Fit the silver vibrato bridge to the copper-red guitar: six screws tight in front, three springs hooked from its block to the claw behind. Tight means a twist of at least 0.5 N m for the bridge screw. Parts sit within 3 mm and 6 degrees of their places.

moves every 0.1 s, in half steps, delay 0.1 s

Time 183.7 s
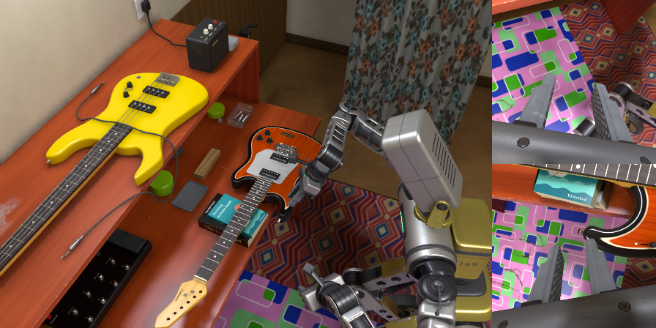C547 R529805489448585490499511599024e579777561 L539803413473575560586491551039e593779322

B514500564
B513501557
B511501550
B510500542
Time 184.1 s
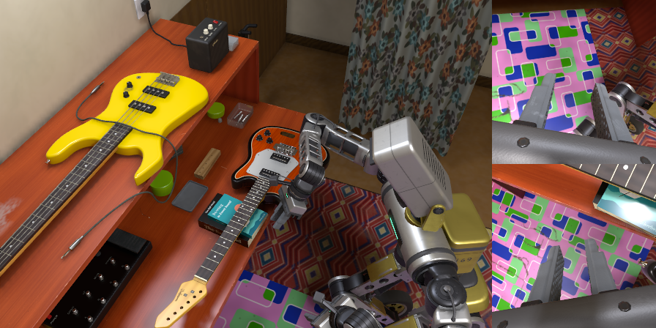C547 R516805468451585480480511597024e551777548 L541803395461575553574491567039e612779317

B507500533
B505500522
R501500501 L500500500500502500500 B503500512
R500500503 L499500501 B504500504
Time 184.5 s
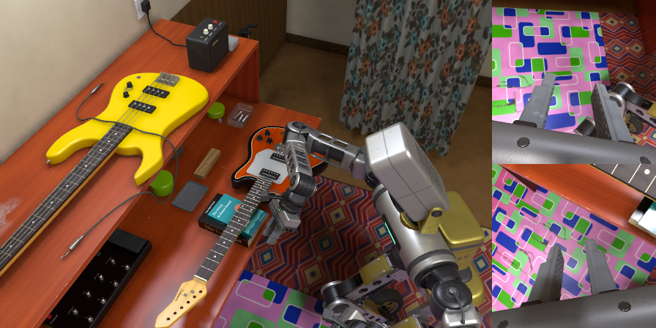C547 R511805455454585475470511595024e537777539 L543803385456575549567491574039e623779315

B513500500
B528500499
R497502500500500500500 B543500500
L497502500 B553500500
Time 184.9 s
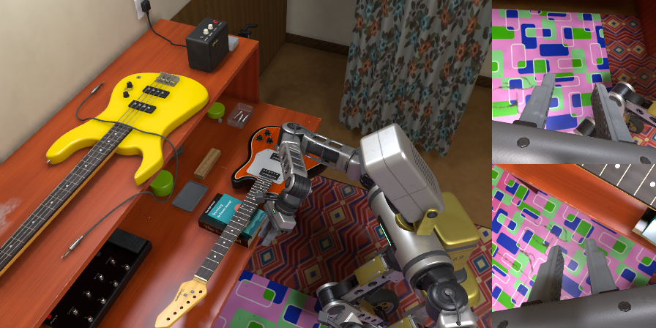C547 R506805454453585474469511594024e531777537 L538803384456575549567491574039e617779314

B557500500
B555500500
B549500500
B538500500
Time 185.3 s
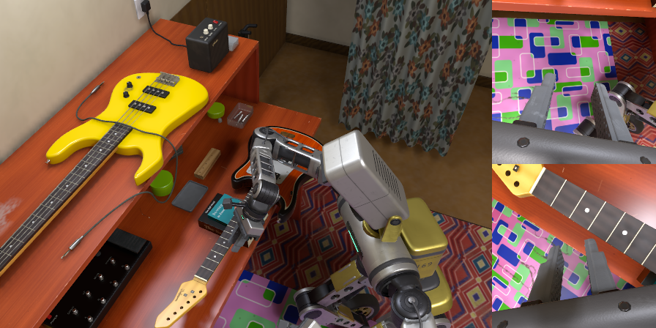C547 R482805449454585475469511594024e508777533 L514803379456575549567491574039e594779309

B524500500
B509500499
B501500494
B501500486
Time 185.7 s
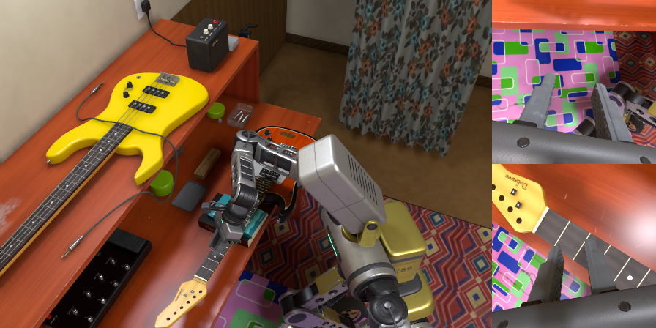C547 R470805446454585475469511594024e496777530 L503803377456576549567491574039e582779307

B505500476
B508500466
R499500501 L499500501 B510500457
B512499449
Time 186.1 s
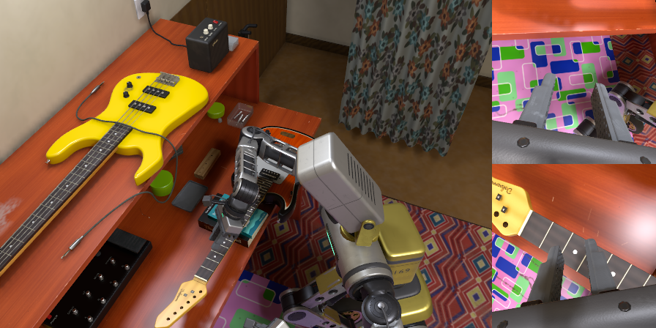C547 R470805454452585478476511596024e502777536 L497803382460575552572491569039e572779307

L499500501 B514499442
B516499436
R501500501 B517499430
B517499425
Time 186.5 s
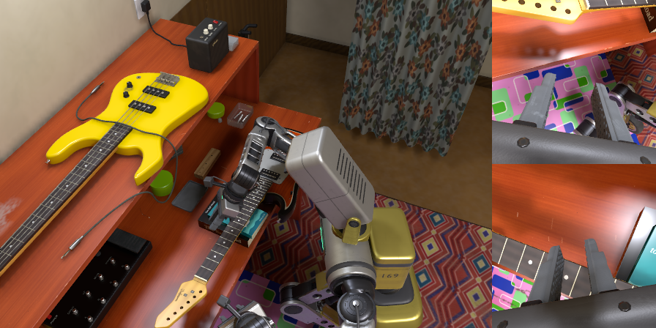C547 R468805473449585486493511599024e514777548 L483803397469575558583491556039e543779310

R501500501500502500500 B518499422
R500500500 B518499421
B518499420
B518498420
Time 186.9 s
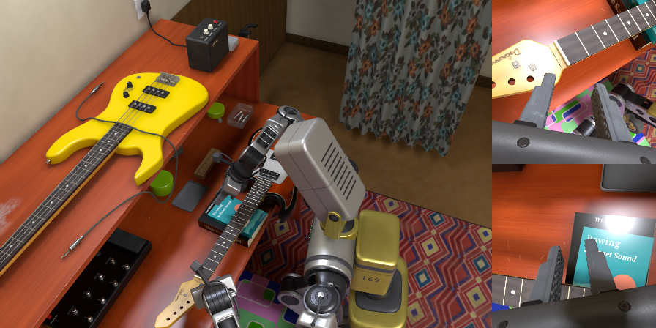C547 R472805498447585499517511598024e534777560 L468803421484575564593491535039e506779323

B518498422
B518499425
B516499429
L500500500 B515499434
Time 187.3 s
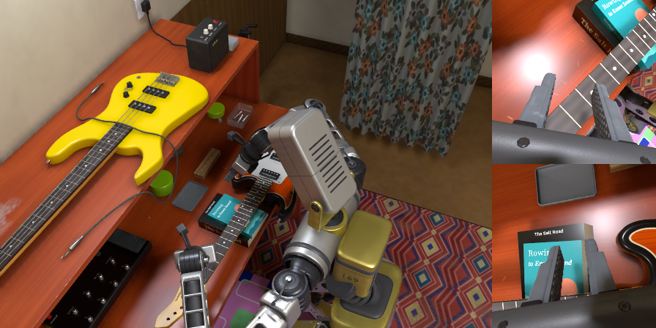C547 R481805523448585512540511591024e556777568 L460803448499575566599491512039e473779344

B514499440
B512500447
R499500499 B510500455
B508500464
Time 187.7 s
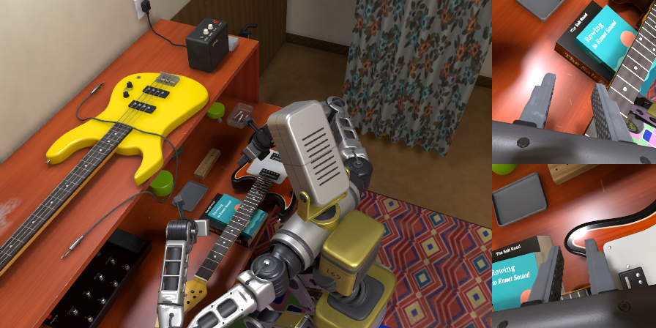C547 R491805538451585520554511583024e575777570 L458803469510575565599491495039e451779365

B506500473
L500500497 B504500482
R499500499500498500500 B502500492
hold
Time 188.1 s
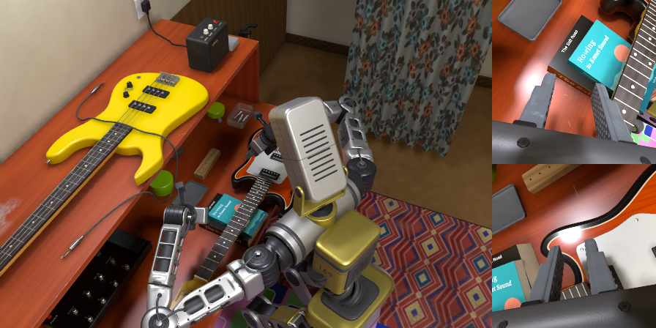C547 R499805546453585525563511577024e583777570 L458803481517575563598491484039e443779376

hold
hold
hold
L481508491503494500500
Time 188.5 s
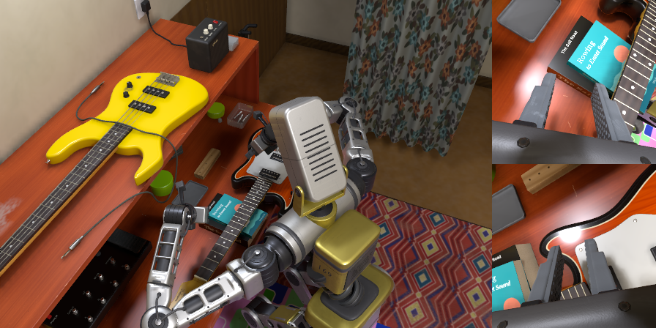C547 R499805546453585525562511577024e583777570 L458803481517575563598491484039e443779376

L459516479506488503500
L436524466510482504500
L419532458513478504500
L412534454514474505500
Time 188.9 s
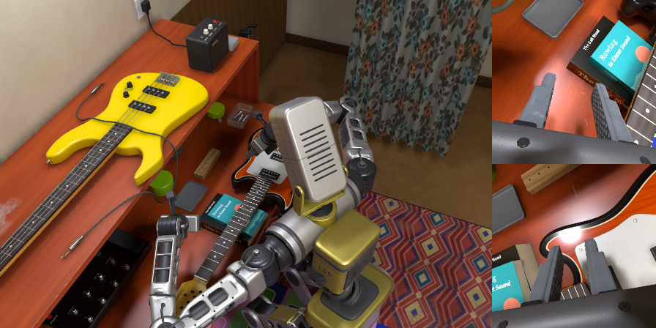C547 R499805546453585525562512577024e583777570 L450806477511573568599493492039e448778368

L410534453513474507500
L410534453513474507500
L412534454514474505500
L416528461513476504500
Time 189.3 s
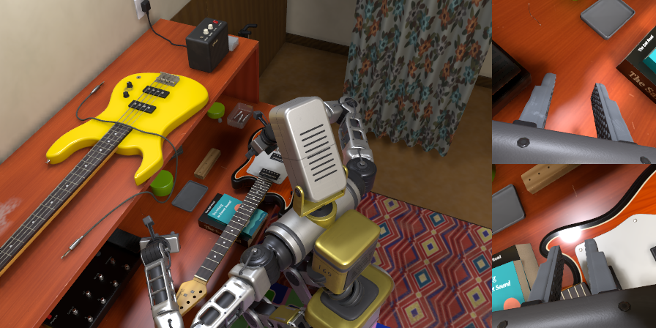C547 R499805546453585525562512577024e583777570 L428815465492564576599497513039e460773358

L417520470512474505500
L408510488512468505500
L397500503510462504500e474514517
L391492512510460504500
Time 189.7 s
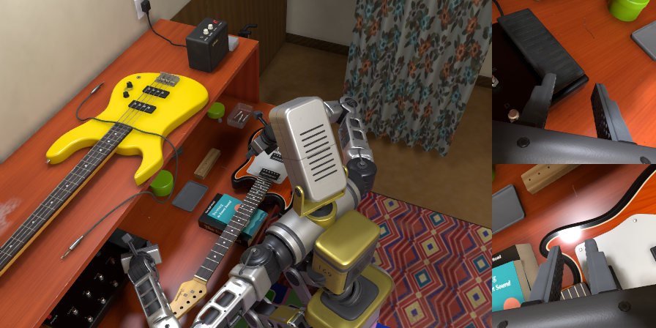C547 R499805546453585525562511577024e583777570 L409818460473557578594498534039e461772357

L387490513512458505500
L389492512512458505500
L389490512510458507500
L389488512512456508500
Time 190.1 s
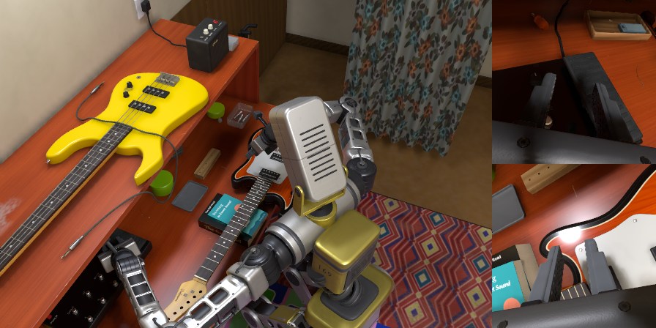C547 R499805546453585525562511577024e583777570 L384817462448550570580498560039e453777363

L389488512513456507500
L396488510512460505500
L404490510510462504500
L412494516507462501500
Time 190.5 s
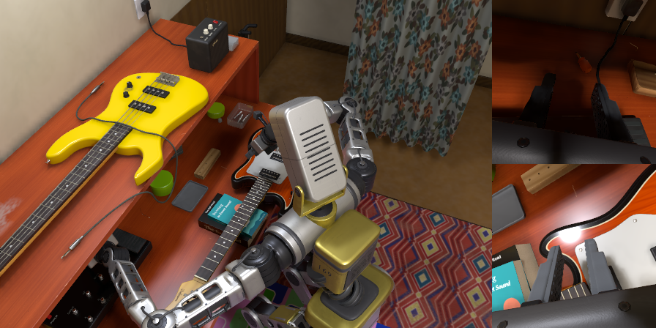C547 R499805546453585525562511577024e583777570 L361815464428542555558495581039e444783374

L422506529501464499500
L450526552490472488500e460522602
L478544575478482474500e465506615
L495550588472486469500
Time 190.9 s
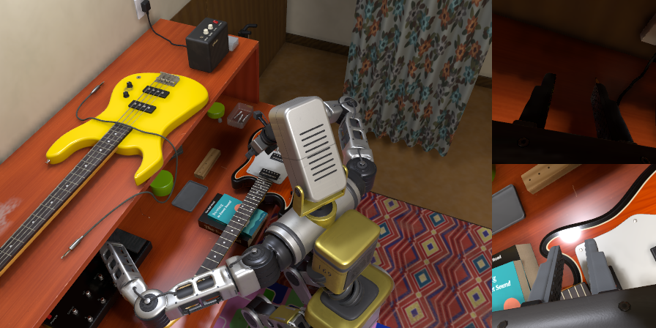C547 R499805546453585525562511577024e583777570 L347819472420549536539495592039e436789392

L502550586472488469500
L503542571478490474500
L503528549484492482500
L503514527491496489500
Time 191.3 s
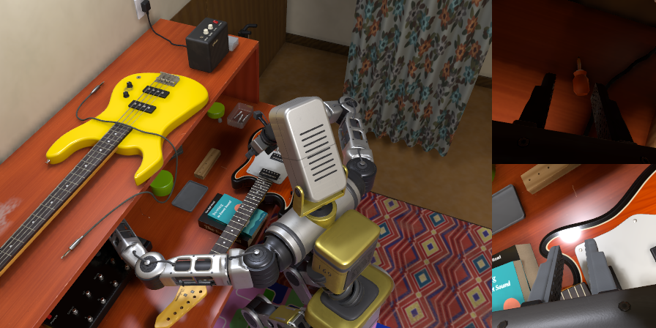C547 R499805546453585525562511577024e583777570 L347830489431570519531505595039e432789421

hold
hold
hold
L501500501
hold
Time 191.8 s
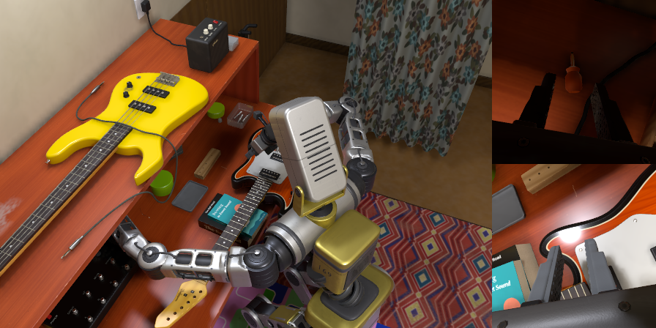C547 R499805546453585525562511577024e583777570 L347831491433572517531506595039e432789428

L500502500500500500494
L494512500
L489522503500502503500
L485526505
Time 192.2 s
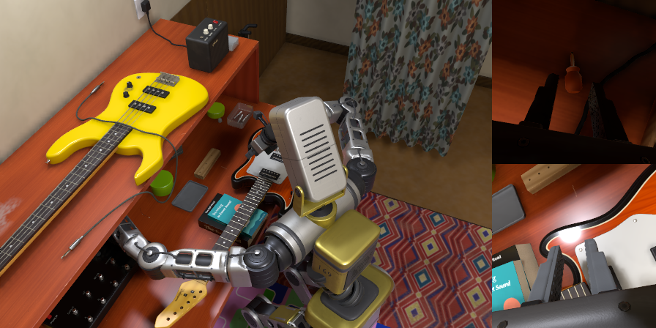C547 R499805546453585525562511577024e583777570 L347832491433572517531506595033e432789429

L483524504500502500500
L485522505
L486520503
L489516503
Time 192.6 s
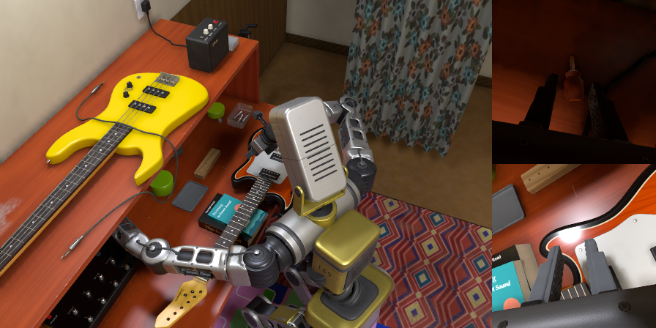C547 R499805546453585525562511577024e583777570 L343837492433572518532507595033e434791434

L493510502
L496504502
L497502500
hold
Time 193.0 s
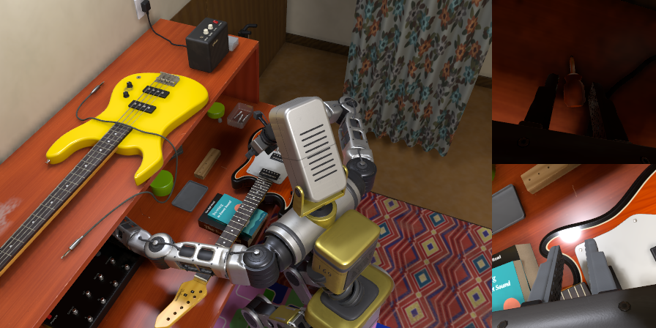C547 R499805546453585525562511577024e583777570 L342839492433572518532507595033e435792438

hold
hold
L500500500500500500466
hold
hold
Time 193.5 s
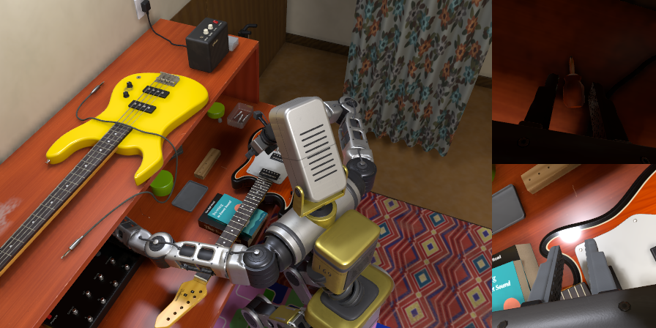C547 R499805546453585525562511577024e583777570 L341839492433572518532507595021e435792439

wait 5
L500498500
L500492500
L508478500
L522464493
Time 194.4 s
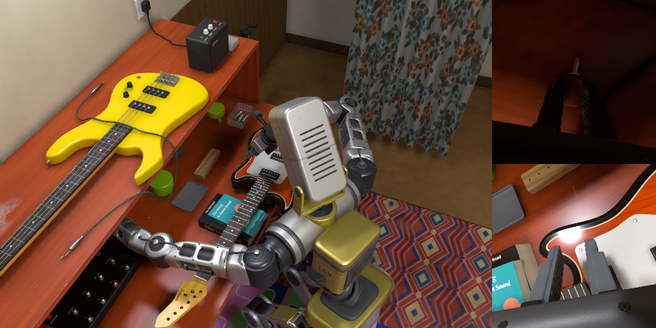C547 R499805546453585525562511577024e583777570 L341839492433572518532507595019e435792439

L527454479504500504500
L525450461510502512500
L516448441518506519500
L507446425525510526500
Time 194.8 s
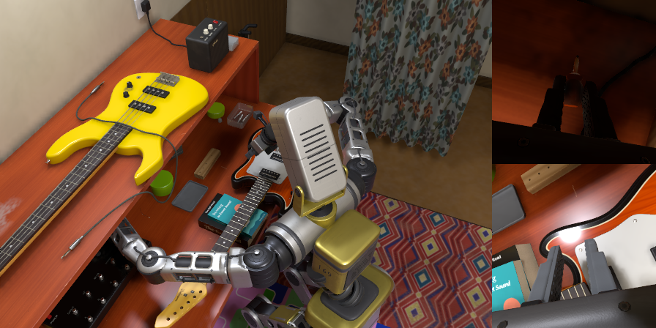C547 R499805546453585525562512577024e583777570 L347829488429568520532505595019e432790422

L502444415528512531500
L505444415530512533500
L523454434522520526500
L551474462509532514500
